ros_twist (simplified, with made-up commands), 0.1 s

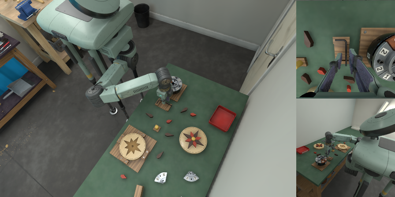R 565 -112 55, 1 0 -100, 2 100 0, 20. Base. Camera 824 -537 996, -33 36 -87, 85 52 -11

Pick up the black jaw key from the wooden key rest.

twist: {linear: {x: 0.000, y: 0.007, z: -0.037}, angular: {x: 0.00, y: 0.00, z: 0.00}}
gripper: {position: 0.020}
cmd_vel: {linear: {x: 0.000, y: 0.000}, angular: {z: 0.00}}
